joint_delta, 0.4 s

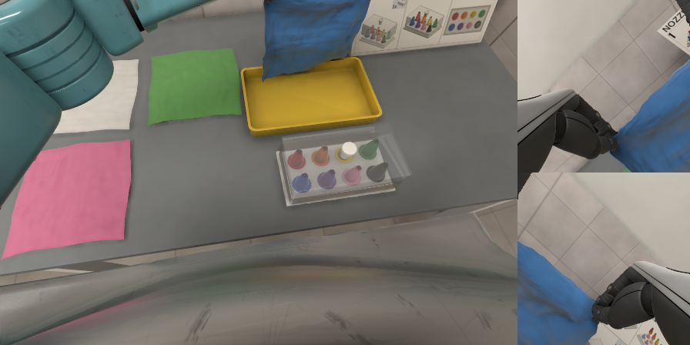R joints 81 57 -74 99 40 -54 54, 635 -308 247, 34 0 -94, 94 -1 34, 0, tips 14 42 125, 21 46 124, 6 52 126. L joints 89 -10 -84 60 27 -74 76, 637 -106 246, 34 -1 -94, -94 1 -34, 0, tips 16 -38 125, 22 -50 125, 5 -44 124. Torso joints 335. Base. Head -9 66. Camera 118 -9 548, 40 -6 -91, -15 -99 0

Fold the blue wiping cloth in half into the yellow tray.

R474523497542484493525500t506533483i497481490m499488493 L489514478548508474527501t503466483i496523488m500508495 T499 B500500500 E500500
